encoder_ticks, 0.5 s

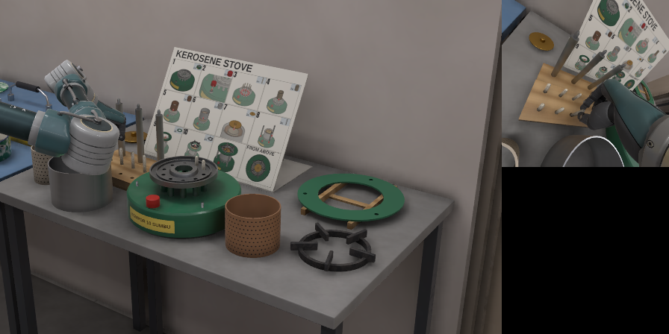R joints 58 52 -65 117 37 -89 76, 533 -180 86, -1 0 -100, 95 -32 -1, 0, tips 15 36 124, 16 54 126, 7 44 71, -10 40 62, -21 39 57. Torso joints 616. Base. Camera -742 -1520 840, 75 53 -40, 58 -81 1
2706,2645,1313,3383,2469,1032,2913,0,15,36,124,16,54,126,7,44,71,-10,40,62,-21,39,57,616,0,0,2048

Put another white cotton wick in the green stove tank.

2762,2752,1392,3396,2587,1033,2813,0,16,43,122,17,48,123,7,44,66,-10,41,59,-21,40,54,616,0,0,2048
